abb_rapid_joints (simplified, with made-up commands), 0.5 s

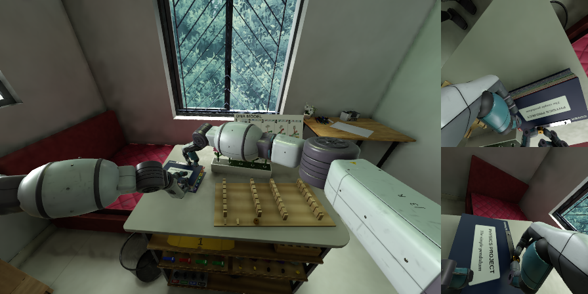R joints 113 12 -93 69 71 -48 21, 889 160 55, 0 -1 -100, 75 67 0, 4, tips 24 41 134, 26 76 136, 9 54 93. L joints 112 57 -99 119 -134 47 73, 763 166 76, 94 -25 -25, 30 19 94, 0, tips 22 -43 153, 24 -74 156, 9 -54 93. Torso joints 381. Base. Head 0 32. Camera 240 -1 573, 85 0 -53, 0 -100 0
T_ROB_R: MoveAbsJ [113.0,12.5,-92.8,69.3,71.2,-48.1,21.1], v10, fine, tool0;
T_ROB_R: g_MoveTo 4.2;
T_ROB_R: Set_thumb [23.9,40.5,133.6];
T_ROB_R: Set_index [26.3,76.0,135.7];
T_ROB_R: Set_middle [8.9,54.3,93.0];
T_ROB_L: MoveAbsJ [111.6,56.9,-99.3,118.9,-133.6,47.2,72.9], v10, fine, tool0;
T_ROB_L: g_MoveTo 0.5;
T_ROB_L: Set_thumb [21.7,-43.1,153.4];
T_ROB_L: Set_index [23.9,-73.6,155.7];
T_ROB_L: Set_middle [8.5,-54.3,92.9];
Set_torso [381.2];
Set_base [0.0,0.0,0.0];
Set_head [-0.1,32.0];

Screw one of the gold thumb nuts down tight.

T_ROB_R: MoveAbsJ [112.0,8.6,-91.8,72.5,47.9,-68.9,70.0], v40, fine, tool0;
T_ROB_R: g_MoveTo 0.0;
T_ROB_R: Set_thumb [26.0,56.8,126.1];
T_ROB_R: Set_index [29.1,60.8,127.6];
T_ROB_R: Set_middle [8.9,54.4,85.2];
T_ROB_L: MoveAbsJ [111.1,56.9,-99.5,118.7,-134.4,46.8,73.1], v20, fine, tool0;
T_ROB_L: g_MoveTo 7.7;
T_ROB_L: Set_thumb [21.6,-43.2,153.3];
T_ROB_L: Set_index [22.9,-87.4,156.6];
T_ROB_L: Set_middle [8.2,-54.4,93.3];
Set_torso [379.9];
Set_base [0.1,0.0,0.0];
Set_head [-0.1,32.2];
